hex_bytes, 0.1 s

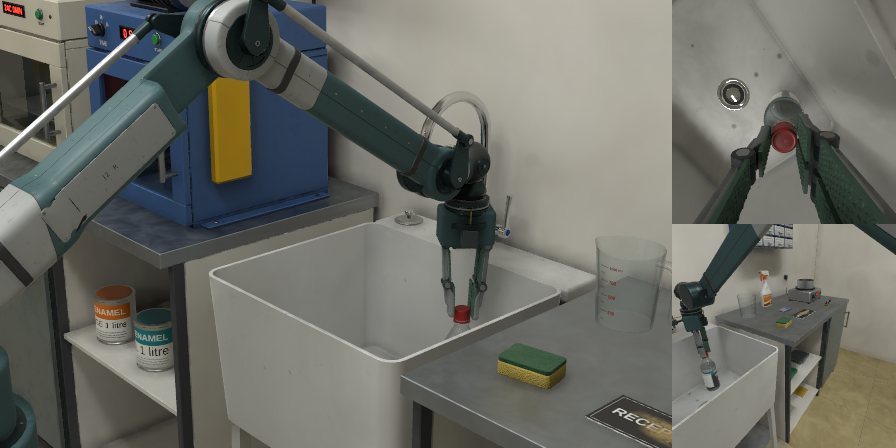R 257 874 1966, 0 100 -1, 100 0 6, 33. Camera 1128, 0 34 94, 100 0 0

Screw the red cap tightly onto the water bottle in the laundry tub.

7FA80B80080E8177F4A89
